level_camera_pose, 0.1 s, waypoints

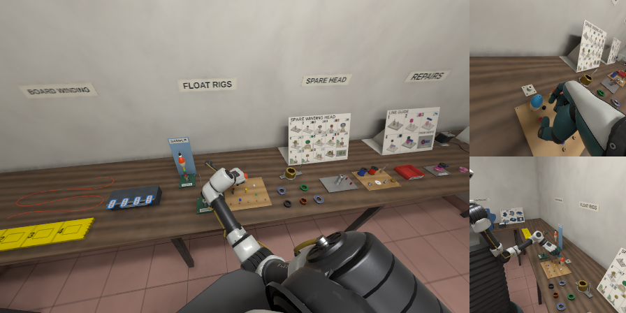R -8 630 522, -14 96 25, 68 -10 73, 17, tips 17 24 107, 17 70 108, 7 43 74, -10 40 66, -21 39 59. Base. Head -34 40. Camera 708, 1 66 75, 100 -1 0
R498657380486596525568490573017t500500500i500500500m500500500r500500500l500500500 B500500500 E500500

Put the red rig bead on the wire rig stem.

R499664381488597522582497557018 E503499
